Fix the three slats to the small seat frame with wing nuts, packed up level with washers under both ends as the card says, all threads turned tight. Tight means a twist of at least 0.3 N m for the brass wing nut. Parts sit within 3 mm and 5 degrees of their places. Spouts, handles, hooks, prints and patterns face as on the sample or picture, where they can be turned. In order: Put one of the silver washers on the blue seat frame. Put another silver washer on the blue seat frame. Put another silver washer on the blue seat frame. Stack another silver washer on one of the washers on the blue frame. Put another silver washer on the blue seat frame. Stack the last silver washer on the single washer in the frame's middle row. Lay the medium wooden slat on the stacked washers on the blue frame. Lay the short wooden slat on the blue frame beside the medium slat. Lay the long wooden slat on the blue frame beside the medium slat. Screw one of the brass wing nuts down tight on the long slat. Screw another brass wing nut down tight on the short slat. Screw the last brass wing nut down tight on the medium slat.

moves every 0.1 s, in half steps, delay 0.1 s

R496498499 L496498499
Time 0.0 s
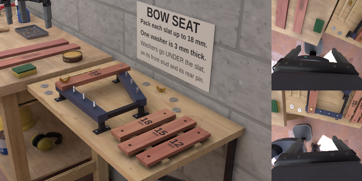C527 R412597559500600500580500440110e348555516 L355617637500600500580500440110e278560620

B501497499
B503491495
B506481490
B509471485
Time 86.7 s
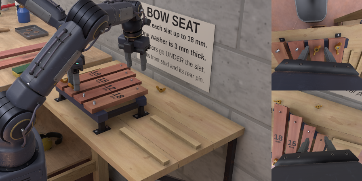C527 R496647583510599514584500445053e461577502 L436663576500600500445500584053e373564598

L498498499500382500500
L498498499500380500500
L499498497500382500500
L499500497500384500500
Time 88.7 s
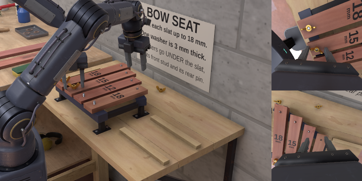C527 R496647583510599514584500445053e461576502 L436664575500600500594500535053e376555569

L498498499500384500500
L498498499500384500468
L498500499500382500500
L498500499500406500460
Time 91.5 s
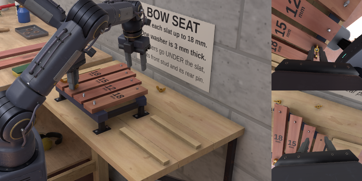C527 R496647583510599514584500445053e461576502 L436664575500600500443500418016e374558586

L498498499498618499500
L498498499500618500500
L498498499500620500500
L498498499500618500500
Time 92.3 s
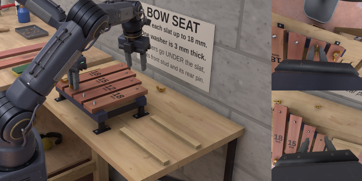C527 R496648583510599514584500445053e461576502 L436664575500600500432500573016e373563596

L498498499500620500500
L498498499500592500500
L498498499500544500500
hold
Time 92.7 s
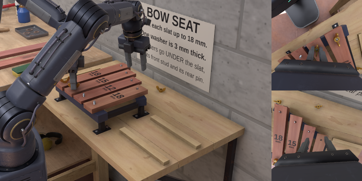C527 R496647583510599514584500445053e461576502 L436664575500600500500500600016e373566601

hold
L498498499500500500537
hold
hold
hold
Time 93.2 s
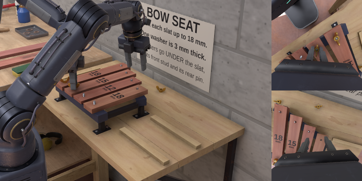C527 R496647583510599514584500445053e461576502 L436664575500600500501500600025e373566601

hold
hold
L498500499500492500500
L498500499500450500500
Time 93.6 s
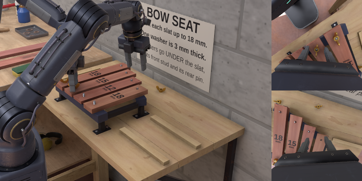C527 R496648583510599514584500445053e461576502 L436664575500600500501500600053e373566601

L498498499500406500500
L499498497500388500500
L499498497500382500500
L498498499500382500500
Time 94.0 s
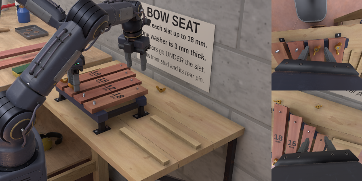C527 R496647583510599514584500445053e461576502 L436664575500600500446500584053e373564598

L498498499500380500500
L498500499500382500500
L498500499500382500500
L498498499500380500500
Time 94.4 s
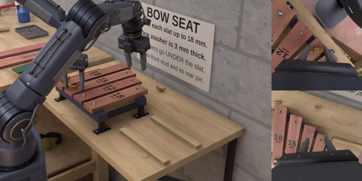C527 R496647583510599514584500445053e461576502 L436664575500600500401500510053e373561592

L499498497500380500500
L498498499500380500500
L498500499500380500500
L498500499500380500500
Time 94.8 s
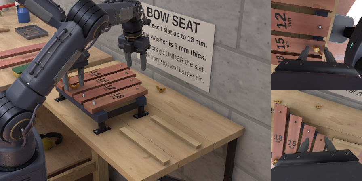C527 R496647583510599514584500445053e461576502 L436664576500600500430500429053e373559587

L498498499499384502500
L498498499499384502500
L498500499500382500500
L498500499500382500500
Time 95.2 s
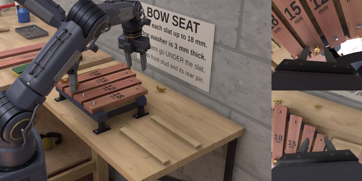C527 R496647583510599514584500445053e461576502 L436664576500600500513500401053e374557582

L496498498500380500500
L499498497500380500500
L499500497500382500500
L498500499500382500500
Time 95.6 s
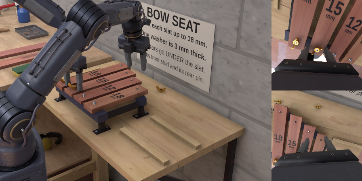C527 R496647583510599514584500445053e461576502 L436664575500600500585500448053e374556576

L498498499500380500500e509496459
L498498499500380500500
L498498499500382500500
L498500499500382500500
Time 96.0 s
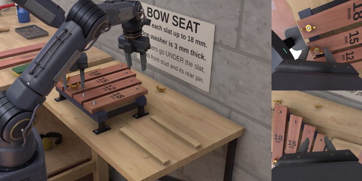C527 R496647583510599514584500445053e461576502 L436664575500600500594500534053e376555568

L498500499500382500468
L498498499500384500500
L498498499500392500460
L498500499500432500460
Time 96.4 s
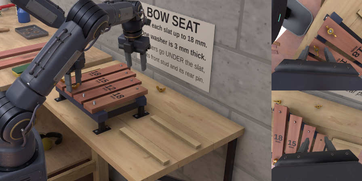C527 R496647583510599514584500445053e461576502 L436664575500600500532500595053e378555559

L498500499500476500461
hold
hold
hold
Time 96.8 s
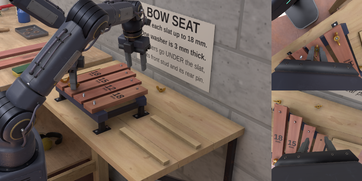C527 R496647583510599514584500445053e461576502 L436664575500600500502500600016e379555555

L497498501502508501500
L497498501502550501500
L497498501500594500500
L497498501500614500500
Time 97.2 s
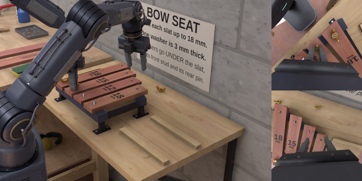C527 R496647583510599514584500445053e461576502 L436664575500600500528500596016e378555557

L497498501500616500500
L497498501501618498500
L497498501501616498500
L497498501501616498500
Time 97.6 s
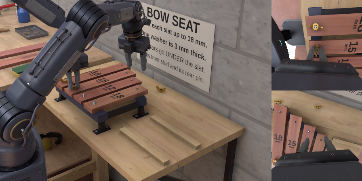C527 R496648583510599514584500445053e461576502 L436664575500600500592500539016e376555566

L497498501501620498500
L499498502500620500500
L499498502500618500500
L500498500500620500500
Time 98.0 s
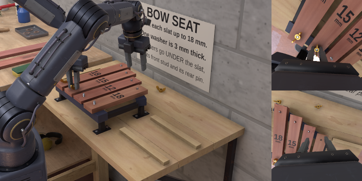C527 R496647583510599514584500445053e461576502 L436664575500600500588500453016e375556574

L500498500498618499500
L500498500498618499500
L500498500500620500500
L500498500498618499500
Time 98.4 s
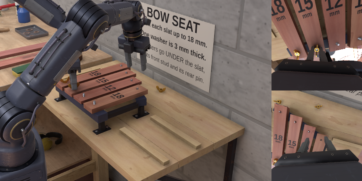C527 R496647583510599514584500445053e461576502 L435664575500600500518500402016e374557580

L500498500498618499500
L500498500498620499500
L500498500498618499500
L500498500498620499500
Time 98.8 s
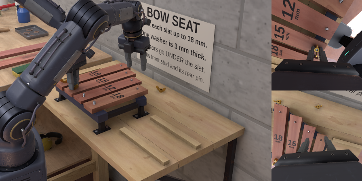C527 R496647583510599514584500445053e461576502 L436664575500600500435500424016e374559586

L498498499500620500500
L498498499500620500500
L498498499500620500500
L498498499500620500500
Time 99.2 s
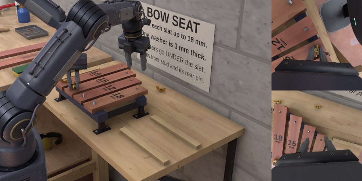C527 R496648583510599514584500445053e461576502 L436664575500600500400500504016e373561592

L498498499500620500500
L498498499500620500500
L498498499500620500500
L498498499500616500500
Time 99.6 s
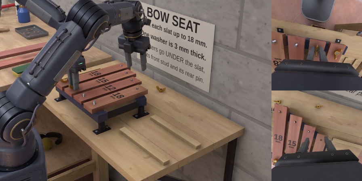C527 R496647583510599514584500445053e461576502 L436664575500600500442500581016e373564597

L498498499500608500500
L498498499500570500500
L498496499500524500500
hold
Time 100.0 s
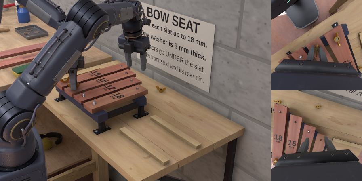C527 R496647583510599514584500445053e461576502 L436664575500600500501500600016e373567602

hold
L498496499500500500537
hold
hold
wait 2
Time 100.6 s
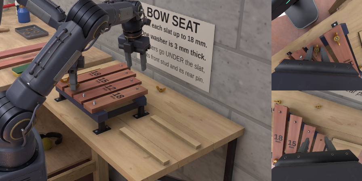C527 R496647583510599514584500445053e461576502 L436664575500600500502500600033e373567602

L498500499
hold
hold
L498500499500492500500
L498500499500450500500
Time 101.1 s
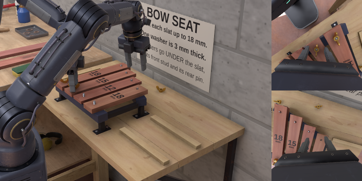C527 R496648583510599514584500445053e461576502 L436664576500600500502500600053e373567602

L499498497500404500500
L499498497500384500500
L498498499500382500500
L498498499500384500500
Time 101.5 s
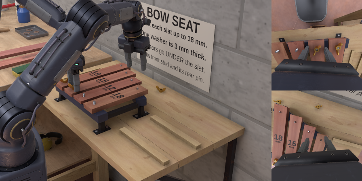C527 R496647583510599514584500445053e461576502 L436664575500600500445500583053e373564598

L496500498500382500500
L498500499500380500500
L498498499500382500500
L499498497500380500500
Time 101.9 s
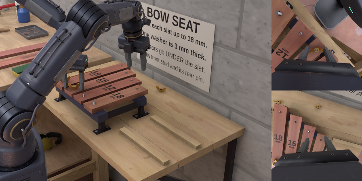C527 R496647583510599514584500445053e461576502 L436664575500600500400500510053e373561593

L499498497500380500500
L498498499500380500500
L498498499500384500468e506490469
L498500499499382502500
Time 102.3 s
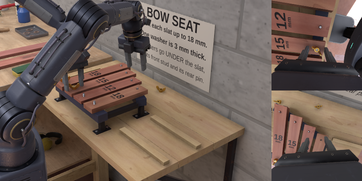C527 R496647583510599514584500445053e461576502 L436664575500600500430500428053e373559588

L498500499500390500460
L498500499500430500460
L498498499500476500460
L498498499500498500467
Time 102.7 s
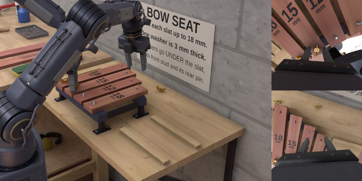C527 R496647583510599514584500445053e461576502 L436664575500600500497500400033e374557582

hold
hold
L498498499500508500500
L498498499500544500500
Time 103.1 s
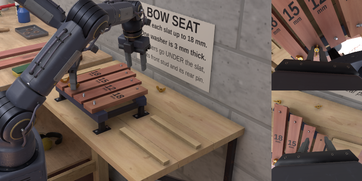C527 R496648583510599514584500445053e461576502 L436664575500600500499500400016e374557582

L498498499500582500500
L498498499500600500500
L498498499500604500500
L498498499500604500500
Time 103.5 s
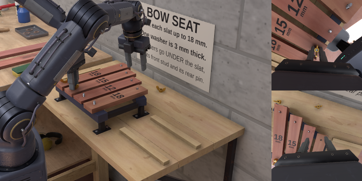C527 R496648583510599514584500445053e461576502 L436664575500600500449500414016e374558586

L498498499500596500500
L498498499501560498500
hold
hold
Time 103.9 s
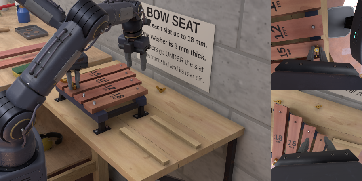C527 R496647583510599514584500445053e461576502 L436664575500600500407500463016e373560590

hold
L498498499501542498500
L498498499501584498500
L498498499501596498500
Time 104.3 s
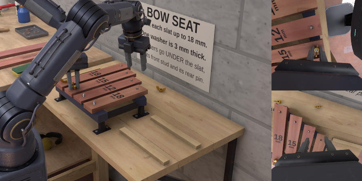C527 R496647583510599514584500445053e461576502 L436664575500600500403500476016e373560591

L500498500501596498500
L500498500501598498500
L500498500501592498500
L500498500501558498500
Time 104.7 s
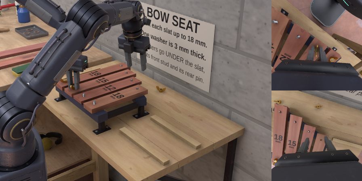C527 R496647583510599514584500445053e461576502 L436664575500600500412500547016e373562595

L500498500501518498500
hold
hold
L500498500499540497500
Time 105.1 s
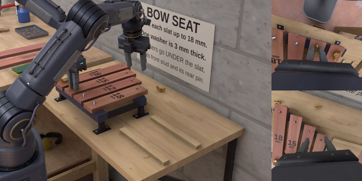C527 R496647583510599514584500445053e461576502 L436664575500600500427500568016e373563597

L500498500499580497500
L500498500501596498500
L500498500498596499500
L500498500498596499500
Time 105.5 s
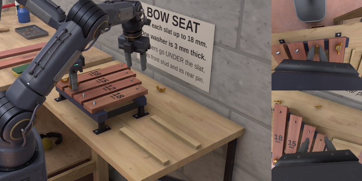C527 R496648583510599514584500445053e461576502 L436664575500600500467499594016e373565600

L500498500499588497500
L500498500499556497500
hold
L500498500500502500500
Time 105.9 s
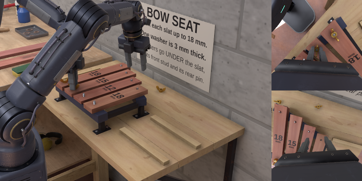C527 R496647583510599514584500445053e461576502 L436664575500600500526500597016e373568604

hold
hold
L500498500500500500537
hold
hold
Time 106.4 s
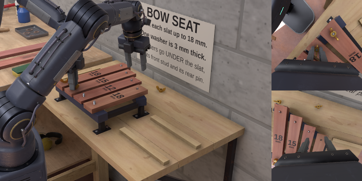C527 R496647583510599514584500445053e461576502 L436664575500600500528500596017e373568604

hold
hold
hold
L496498498500490500500
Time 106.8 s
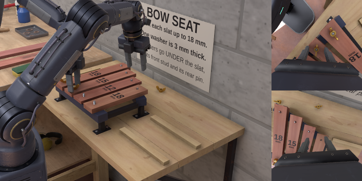C527 R496648583510599514584500445053e461576502 L436664576500600500528500596053e373568604

L496498498500450500500
L499500497500406500500
L499500497500384500500
L498498499500382500500
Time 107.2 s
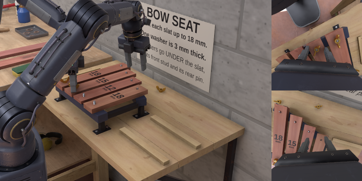C527 R496647583510599514584500445053e461576502 L436664575500600500479500598053e373566601

L498498499500384500500
L499498497500380500500
L498498499500382500500
L498498499500382500500
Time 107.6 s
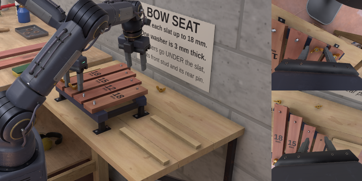C527 R496647583510599514584500445053e461576502 L436664575500600500411500546053e373563596

L498500499500380500500
L498500499500384500500
L498498499500380500500
L499498497500382500500
